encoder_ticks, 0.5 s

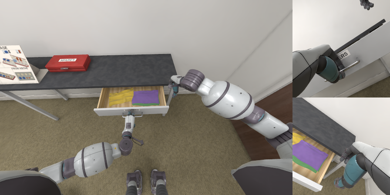R joints 45 52 -44 126 27 -79 55, 598 -209 907, 0 0 -100, 100 1 0, 68, tips 21 14 153, 30 102 155, 6 102 154. L joints 25 42 -71 112 -62 -68 102, 487 98 709, 65 0 -76, -76 -1 -65, 6, tips 21 -46 153, 29 -72 154, 6 -73 154. Torso joints 517. Base. Head -2 56. Camera 159 -2 1477, 56 -2 -83, -4 -100 0
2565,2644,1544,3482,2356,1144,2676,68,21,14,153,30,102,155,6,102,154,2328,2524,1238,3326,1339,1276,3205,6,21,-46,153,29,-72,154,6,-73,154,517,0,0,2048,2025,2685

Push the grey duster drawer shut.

2566,2644,1545,3482,2358,1144,2675,68,21,14,154,30,102,155,6,102,155,2393,2497,1263,3268,1400,1328,3193,0,23,-67,145,29,-58,149,6,-66,151,516,0,0,2048,2024,2685
